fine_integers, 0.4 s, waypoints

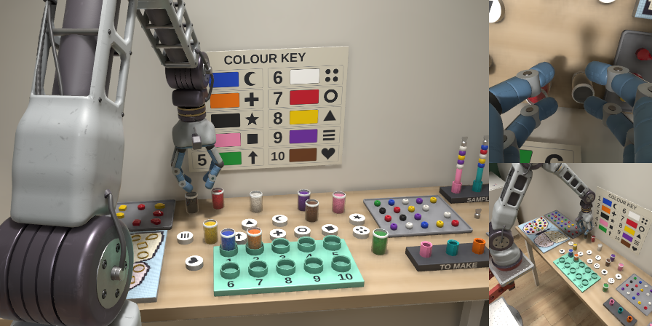R 793 -149 95, 2 -1 -100, -11 99 -1, 26, tips 19 -21 146, 18 21 147, -18 21 147, -18 -21 147. Camera -156 -170 537, 92 -8 -39, -10 -99 -3
79348,-14916,9465,-1703,31223,-203,2630,1895,-2117,14634,1842,2113,14674,-1842,2071,14665,-1842,-2088,14677

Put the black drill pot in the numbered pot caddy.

82555,-13006,7830,-2243,31139,-80,2629,1899,-2125,14633,1842,2102,14679,-1842,2126,14621,-1842,-2077,14682
